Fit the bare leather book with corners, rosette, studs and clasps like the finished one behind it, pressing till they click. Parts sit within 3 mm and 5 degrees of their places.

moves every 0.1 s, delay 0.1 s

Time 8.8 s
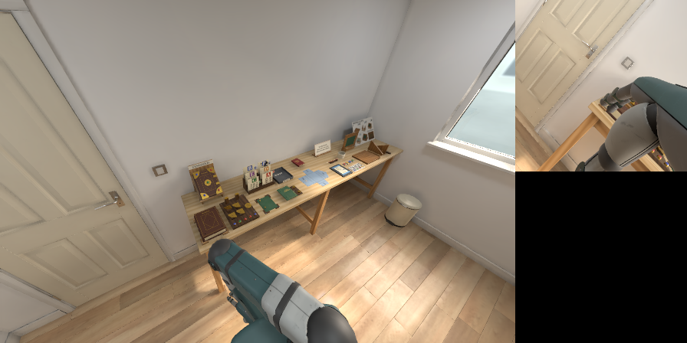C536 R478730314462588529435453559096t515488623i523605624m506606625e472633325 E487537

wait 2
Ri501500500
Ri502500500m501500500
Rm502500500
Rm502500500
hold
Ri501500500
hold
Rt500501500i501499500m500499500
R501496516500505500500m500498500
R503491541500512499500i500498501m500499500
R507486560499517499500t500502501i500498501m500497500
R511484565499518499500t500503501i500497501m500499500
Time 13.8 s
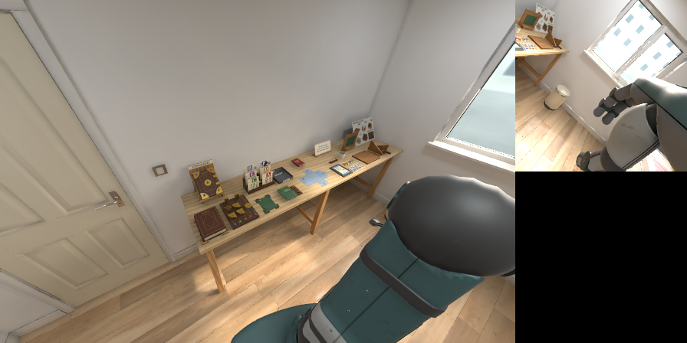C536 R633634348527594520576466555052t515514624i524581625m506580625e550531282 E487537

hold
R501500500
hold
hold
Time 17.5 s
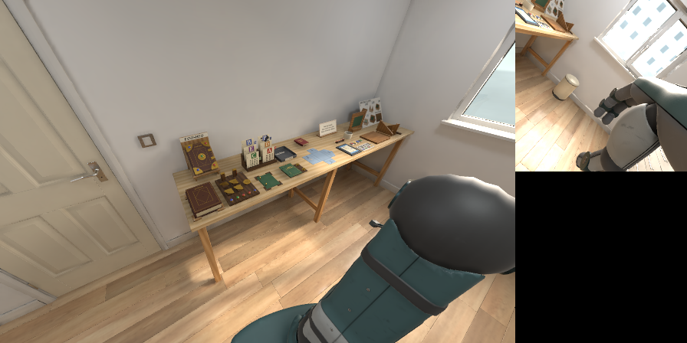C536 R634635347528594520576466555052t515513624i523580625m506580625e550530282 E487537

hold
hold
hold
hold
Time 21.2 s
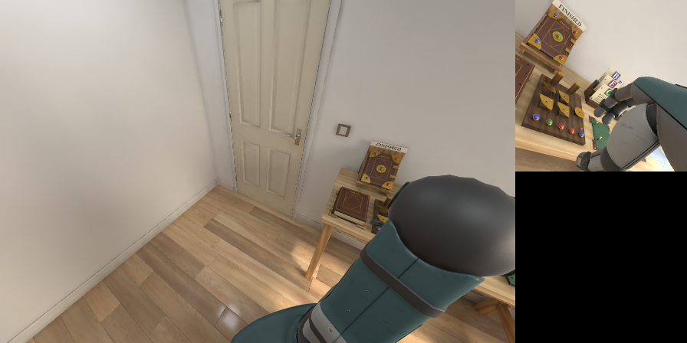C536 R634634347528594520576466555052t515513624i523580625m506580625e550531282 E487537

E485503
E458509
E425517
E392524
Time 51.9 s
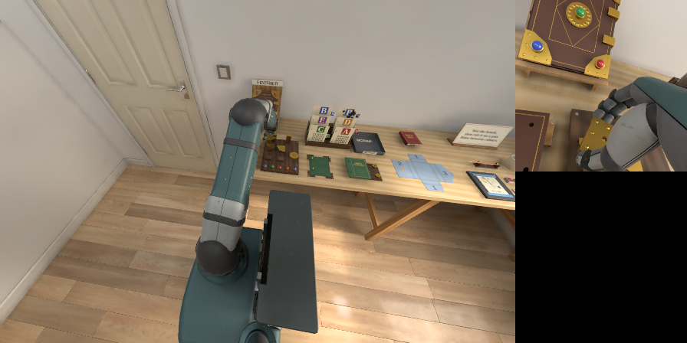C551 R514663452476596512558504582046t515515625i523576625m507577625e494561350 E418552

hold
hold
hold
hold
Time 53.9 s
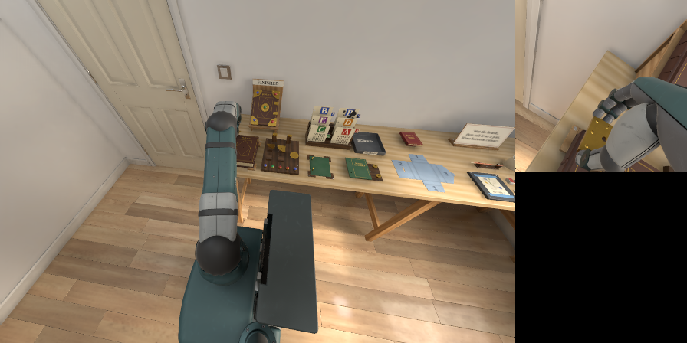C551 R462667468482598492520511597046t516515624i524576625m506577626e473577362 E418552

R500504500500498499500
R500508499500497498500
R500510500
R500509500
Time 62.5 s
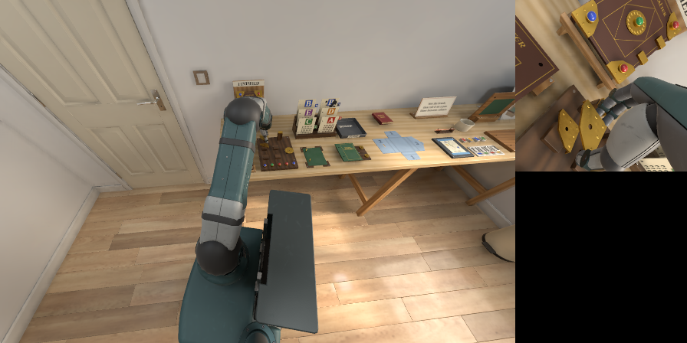C551 R511663450523597498489505599046t516515625i524577625m506576625e490561351 E418552

hold
hold
hold
hold
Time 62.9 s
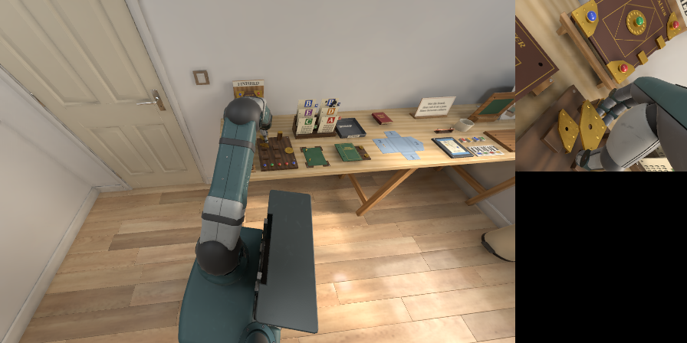C551 R512663450523597498489505599046t516515625i524577625m506576625e491561351 E418552

R480500507498498502500
R460499514496497503500
R449500518495496504500
R452501516496497504500
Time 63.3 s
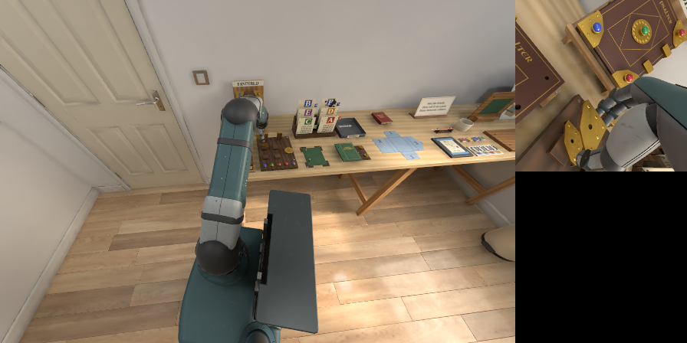C551 R504663453521598496487507599046t516515625i524577625m506576625e488562353 E418552

R462507512497497503500
R473513508498498502500
R486511505
hold
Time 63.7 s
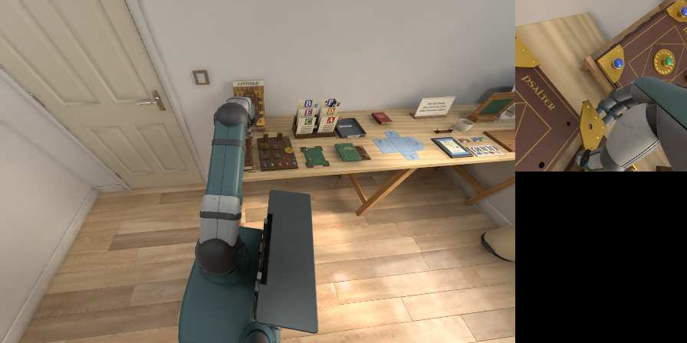C551 R488666458518598491483512598046t516515625i524577625m506576625e482568357 E418552

R499500500500500500500t500511499
hold
hold
R500504499
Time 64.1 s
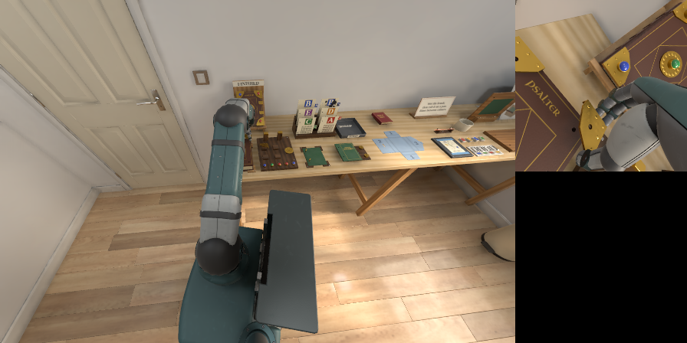C551 R487667458517598491482512598046t516515625i524577625m506576625e481569358 E418552

R500509499
R500511499
R500510500
R500507499
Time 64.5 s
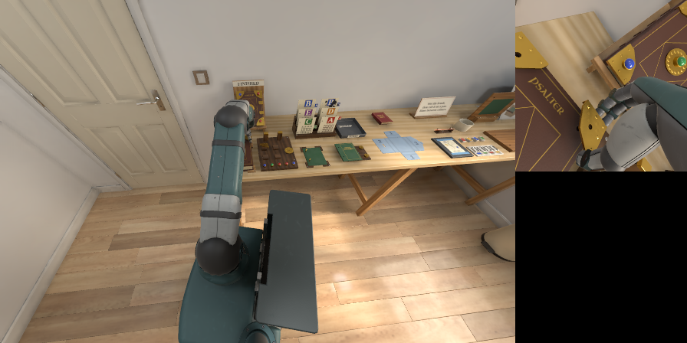C551 R487670458517598491482512598046t515515625i524577625m506576625e481571358 E418552

R500504499
R499502498
R498501498
R498500498
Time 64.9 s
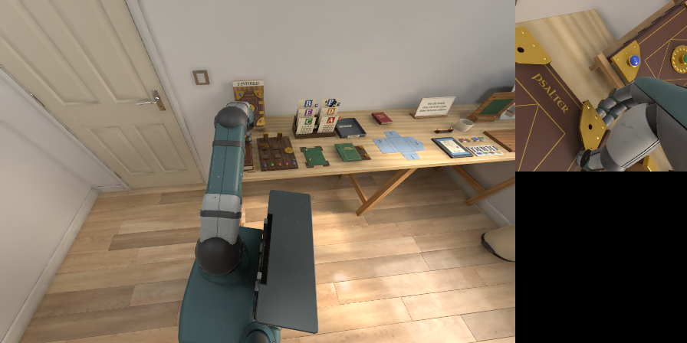C551 R487672458517598491482512598046t515515625i524577625m506576625e481571359 E418552

hold
hold
R500500500500500500500
Rt501508499i499496500m500496499
Rt500503500i500499500m500499500
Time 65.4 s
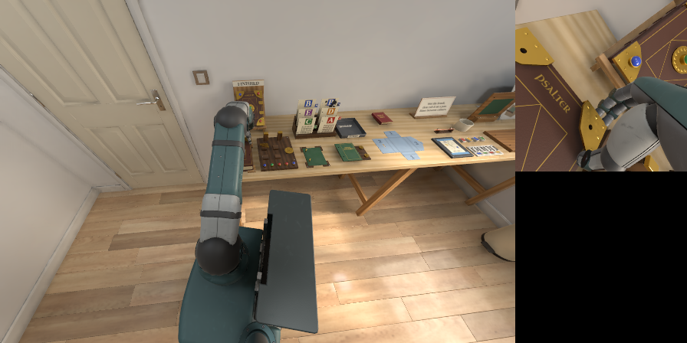C551 R486672457517598491482512598046t515515625i524577625m506576625e481571359 E418552

R499499500t500499500i500501500m500501500
Rt500497500i500503500m500503500
Rt500495500i500505500m500505500
Ri500505500m500506500
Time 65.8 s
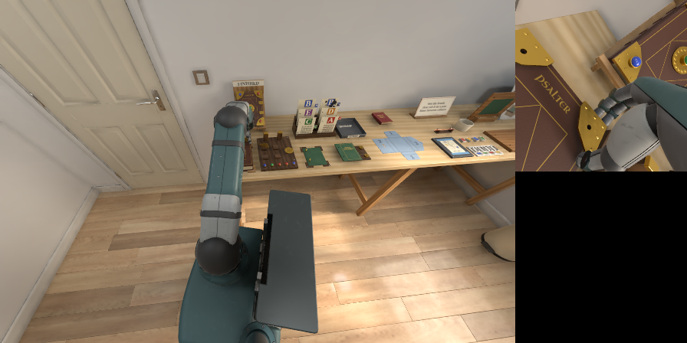C551 R486672457517598491482512598049t515514625i524578625m506577625e481571359 E418552

Rt500498500i500503500m500504500
R502497499
R512487497500503501500
R524477494501507502500t501500500
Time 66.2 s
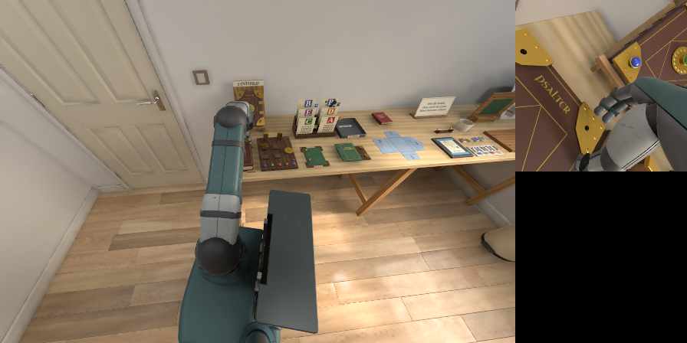C551 R486671457517598491482512598058t514510625i524583625m506583625e481571358 E418552

R538481490503511503500
R548492488503514503500m500501500
R554499487503516504500
R555500487504516503500
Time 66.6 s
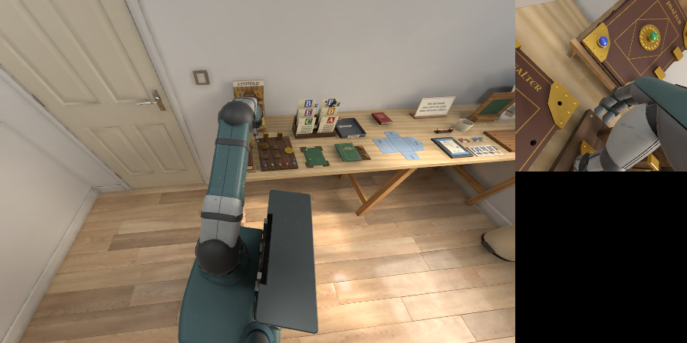C551 R500665454513599492496509600058t515510625i524583625m506583625e487565355 E418552

R555500485504515503500
R554499485504515503500i500501500
R555500486504516503500
R555501486504516503500
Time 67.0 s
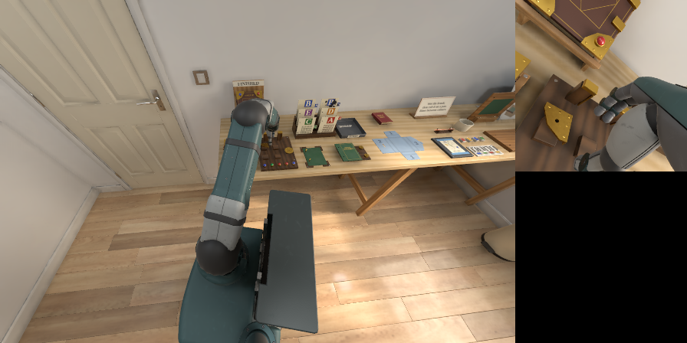C551 R522665449506600495518503598058t515510625i524583625m506584625e496563351 E418552

R553502486504515503500
R548504487504513502500t500499500m500501500
R534513491503509501500
R517520495
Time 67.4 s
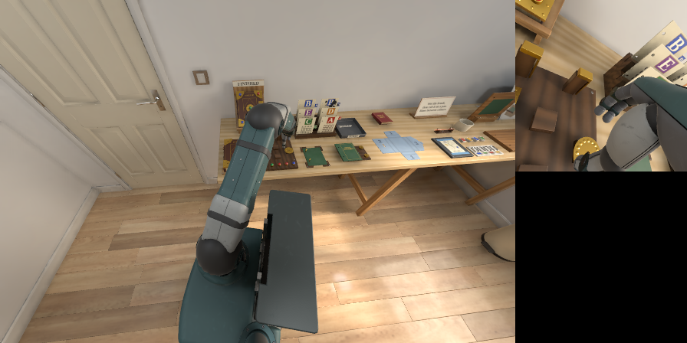C551 R543666444501600500539499592059t515510625i524584625m506584625e505564348 E418552

R506516498500501500500
R502507499
hold
hold
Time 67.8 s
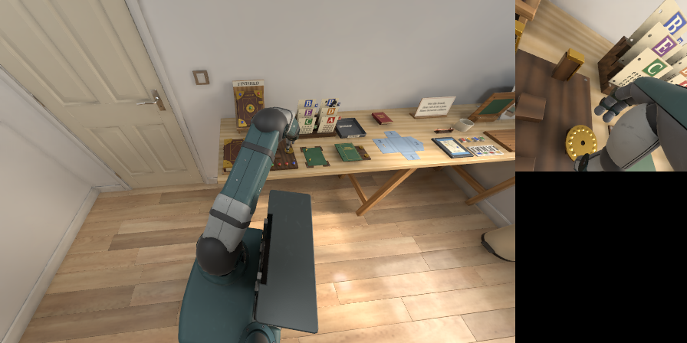C551 R547671442501600501542499591060t515509625i524584625m506584625e508567349 E418552

R500508498
R500517497
R500519498
R500515500
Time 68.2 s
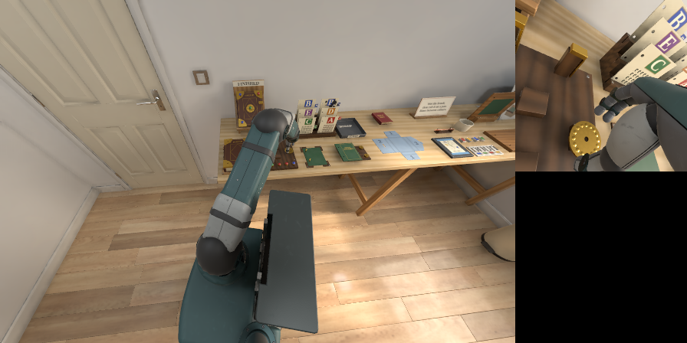C551 R547675442501600501542499591060t515509625i524584625m506584625e508569350 E418552

R500508500
hold
hold
R499500499501501500500
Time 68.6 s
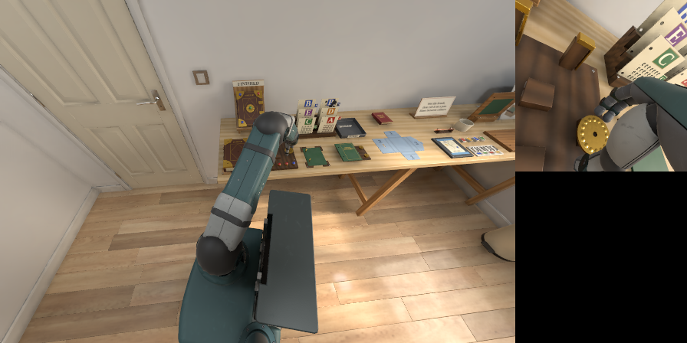C551 R547679442501600501542498591060t515509625i524584625m506584625e509571351 E418552

Rt500505500i499495500m500495500
R500500500t500509500
Rt500504500i500495500m500495500
Rt500504500i500495500m500495500
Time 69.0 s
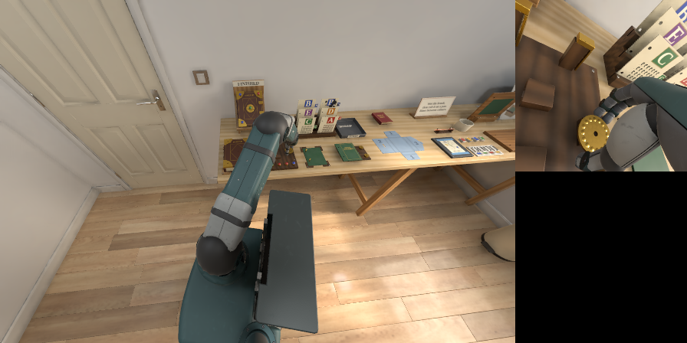C551 R547679442501600502543498590050t515515625i524580625m506580625e509571351 E418552

Rt500500499i500499500m500499500
Rt500505499i500498499m500498499
R500499500
R500495500t500506500i500498500m500497500
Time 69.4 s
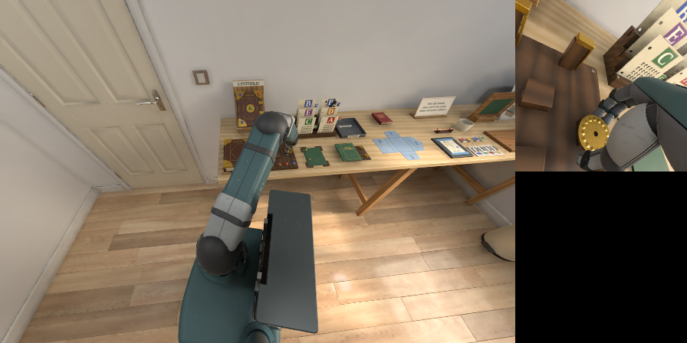C551 R547679442501600502543498590048t515515624i524578625m506578625e509571351 E418552

R500489500m500497500
R500481498
R498476495i500496500
R487474489500499500500
